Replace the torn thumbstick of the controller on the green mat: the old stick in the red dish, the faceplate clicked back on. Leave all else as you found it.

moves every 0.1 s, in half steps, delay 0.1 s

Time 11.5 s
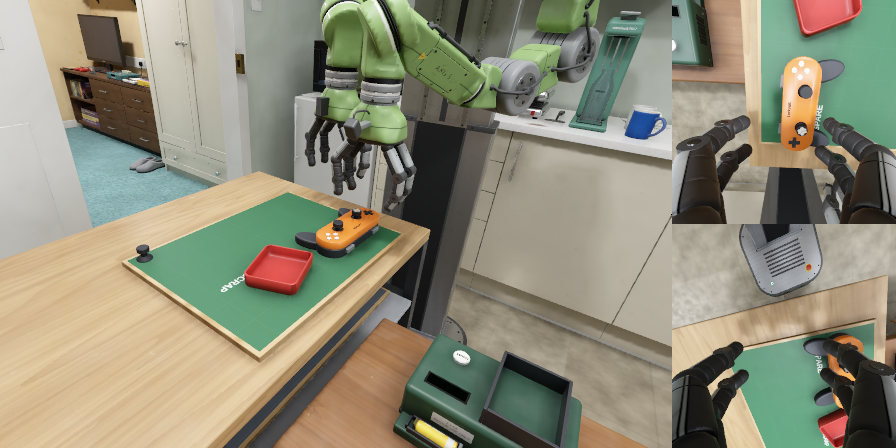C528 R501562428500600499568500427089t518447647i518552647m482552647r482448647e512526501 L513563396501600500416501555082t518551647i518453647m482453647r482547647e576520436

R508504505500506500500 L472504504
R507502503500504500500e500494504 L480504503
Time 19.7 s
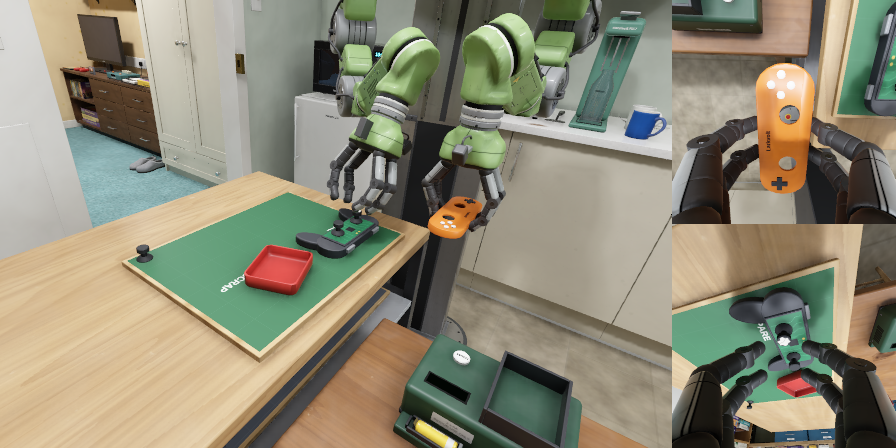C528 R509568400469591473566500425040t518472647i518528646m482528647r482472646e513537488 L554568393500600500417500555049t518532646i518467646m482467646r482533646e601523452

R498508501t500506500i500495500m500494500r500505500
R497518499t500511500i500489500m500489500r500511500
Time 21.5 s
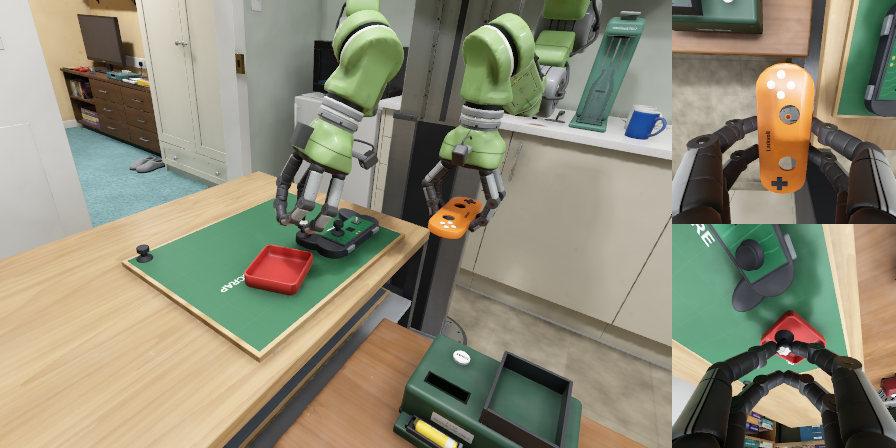C528 R483565368464592482547501412012t518486646i518515645m482505643r482494643e509529454 L554568392500600500417500555049t518532646i518467646m482467646r482533646e601523452

R470520462497508499500
R485522483
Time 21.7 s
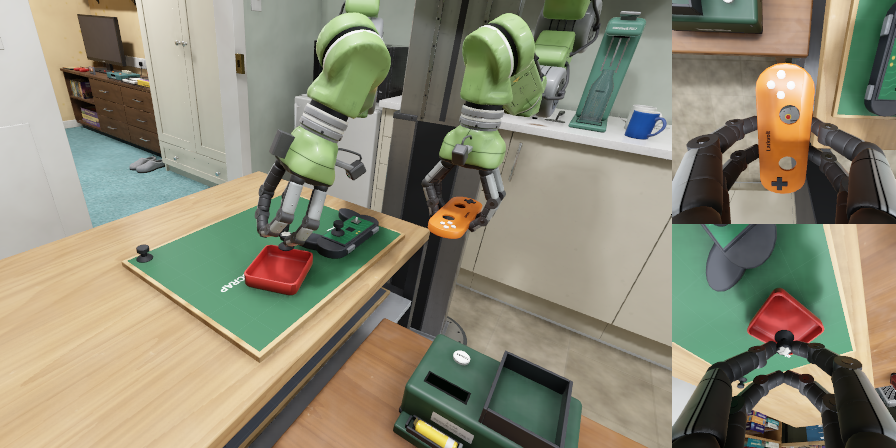C528 R480567363464592483544501410012t518486646i518515645m482505643r482494643e508527449 L554568392500600500417500555049t518532646i518467646m482467646r482533646e601523452

R495514496 L500498504
R499504503498500501500
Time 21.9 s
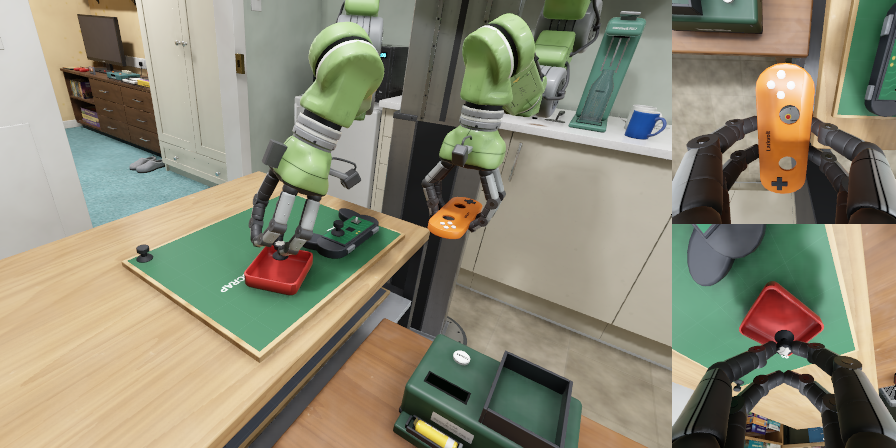C528 R479569362464592483544500410012t518486646i518515645m482505643r482494643e508528449 L554568393500600500417500555049t518532646i518467646m482467646r482533646e601523452

hold
hold
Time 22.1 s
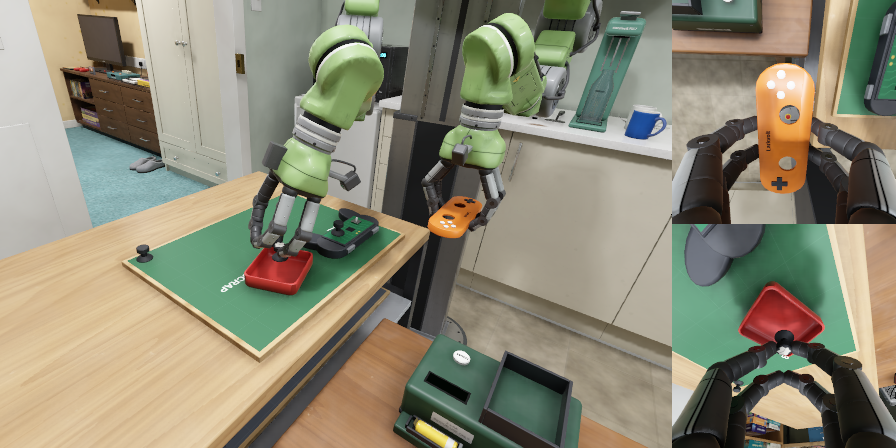C528 R479569363463591483544500410012t518486646i518515645m482505643r482494643e508528449 L554568393500600500417500555049t518532646i518467646m482467646r482533646e601523452

R498518504
R495534508
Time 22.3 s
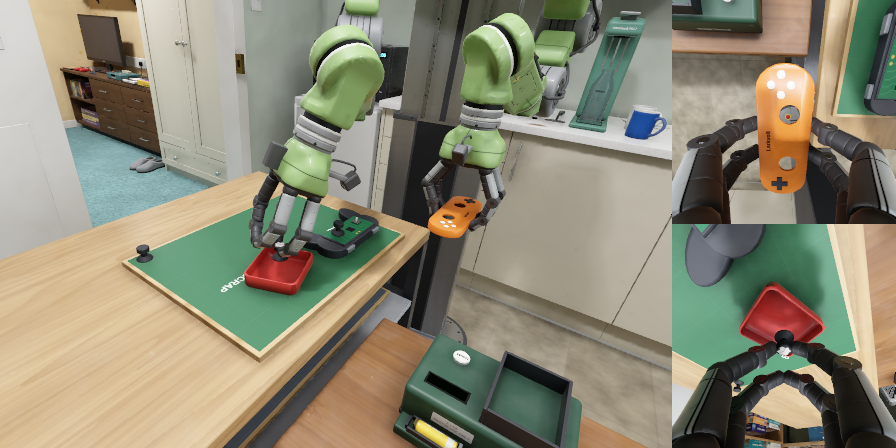C528 R479571363463591482544500410012t518486646i518515645m482505643r482494643e508528449 L554568393500600500417500555049t518532646i518467646m482467646r482533646e601523452

R495534508498500501500
R499522506
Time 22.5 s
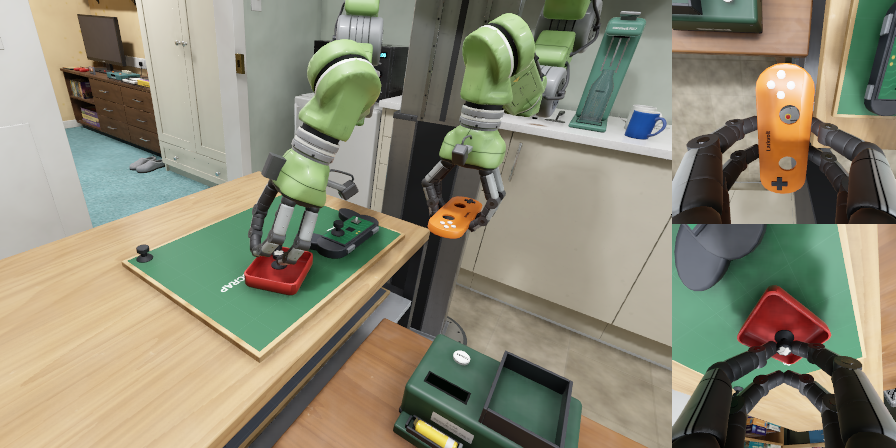C528 R478575363463591482544500410012t518486646i518515645m482505643r482494643e508530451 L554568393500600500417500555049t518532646i518467646m482467646r482533646e601523452

R500512504
hold
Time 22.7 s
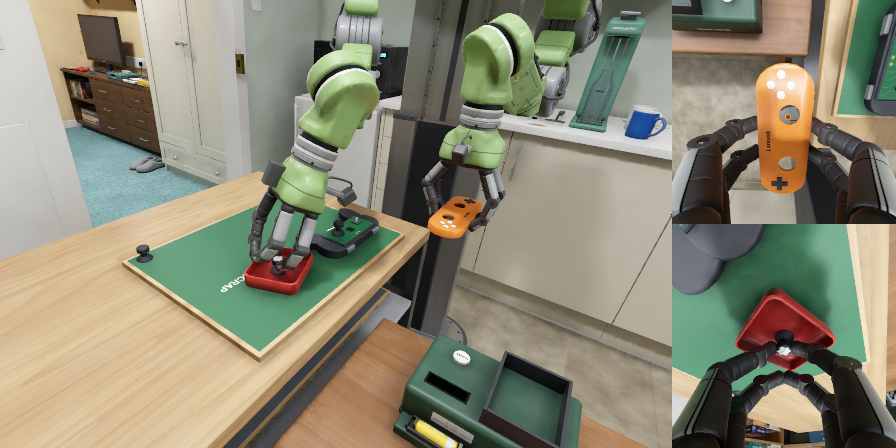C528 R478576364463591482544500410012t518486646i518515645m482505643r482494643e508531451 L554568393500600500417500555049t518532646i518467646m482467646r482533646e601523452

hold
hold
R501500502t500507497i500490497m500495498r500505498
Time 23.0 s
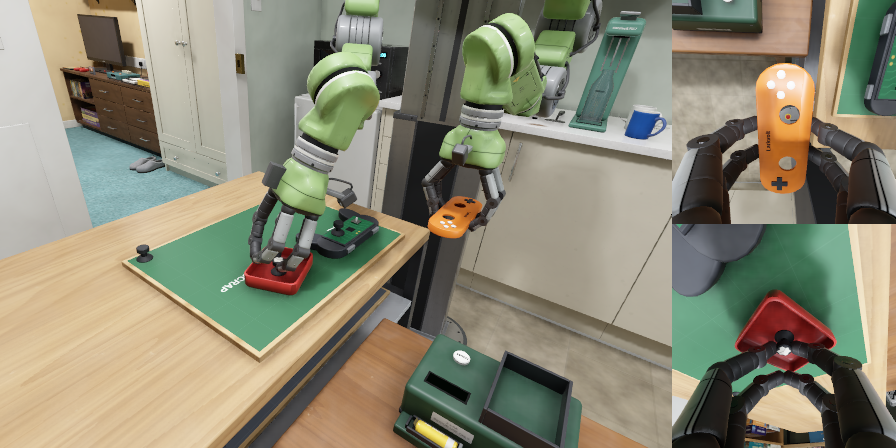C528 R478576364463591482544500410012t518486646i518515645m482505643r482494643e508531451 L554568393500600500417500555049t518532646i518467646m482467646r482533646e601523452

Rt500499500i500499500m500499500r500501500
R501502502i500501500m500501500r500499500
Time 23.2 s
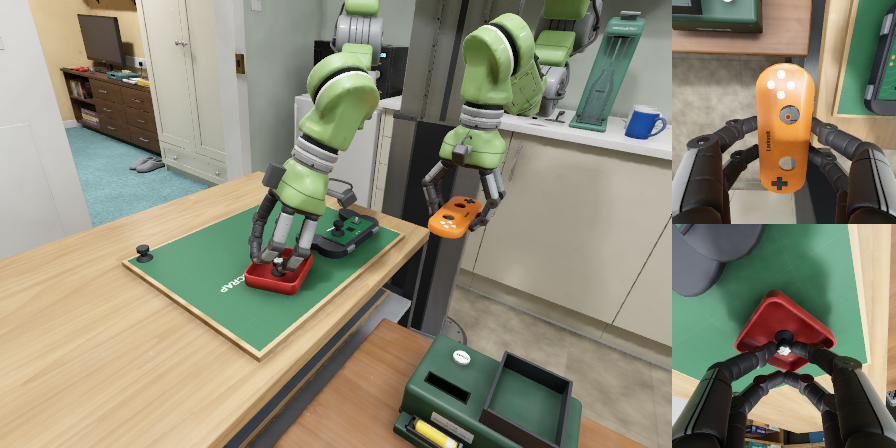C528 R478576364463591482544500410014t518486646i518515646m482506643r482493644e508531451 L554568393500600500417500555049t518532646i518467646m482467646r482533646e601523452

Rt500498500i500501500m500502500r500498500
R499498503t500498500i500502500m500502500r500498500
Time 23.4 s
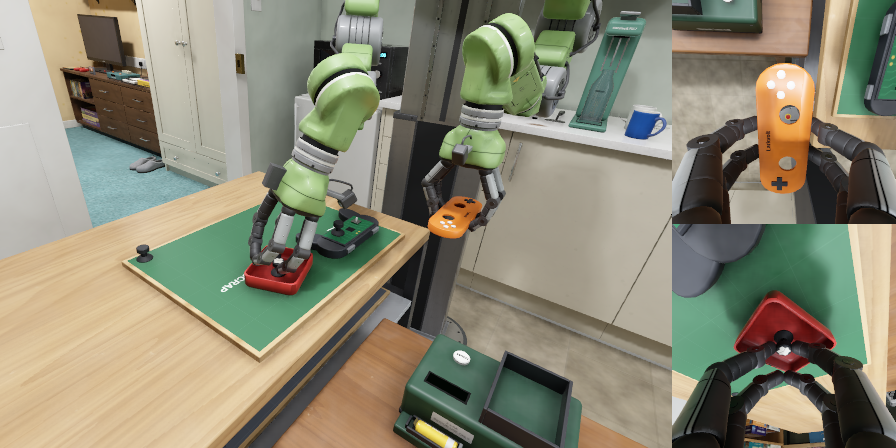C528 R478577364463591482544500410016t518484646i518516646m482507644r482492644e508531451 L554568393500600500417500555049t518532646i518467646m482467646r482533646e601523452

R498492501t500498500i500502500m500503500r500497500
R492470503500498500500t500492500i500509500m500513501r500489501
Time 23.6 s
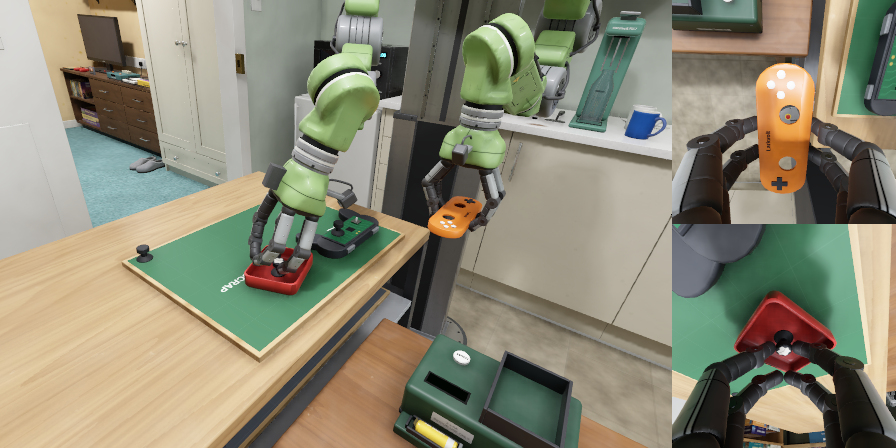C528 R478576364463591482544500410018t518483646i518517646m482508644r482491644e508531451 L554568393500600500417500555049t518532646i518467646m482467646r482533646e601523452

R479450504501494497500t500489500i500512500m500518502r500484502
R447462505502486496500i500509500m500516502r500485502
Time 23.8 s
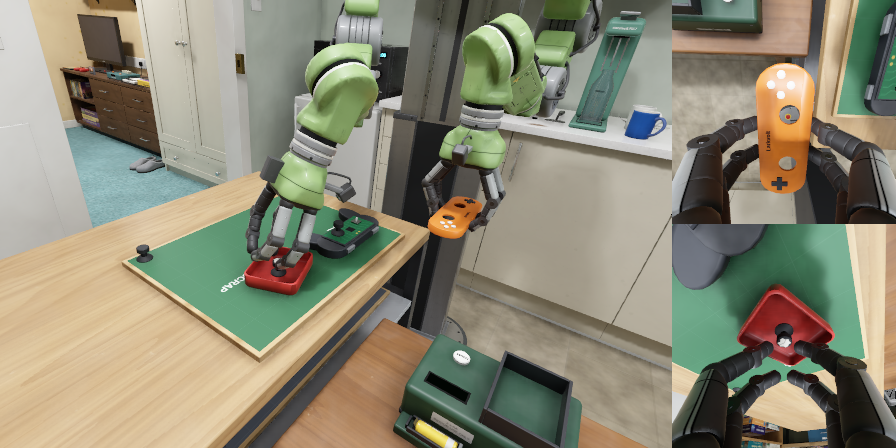C528 R476571364464591481546500411031t518477647i518523646m482517645r482483645e507529451 L554568393500600500417500555049t518532646i518467646m482467646r482533646e601523452

R416484505504476495500m500510502r500490502
R402498505506472494500m500505501
